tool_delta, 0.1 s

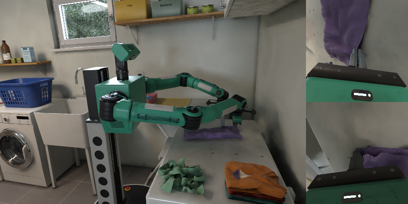R 494 535 1256, 10 90 42, -21 43 -88, 0. L 417 521 1262, -13 82 -55, 19 57 80, 2. Base. Camera 551, -2 26 97, 100 6 0

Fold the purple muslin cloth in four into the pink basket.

R500501503500500500500 L498507502500500500502 B500500500
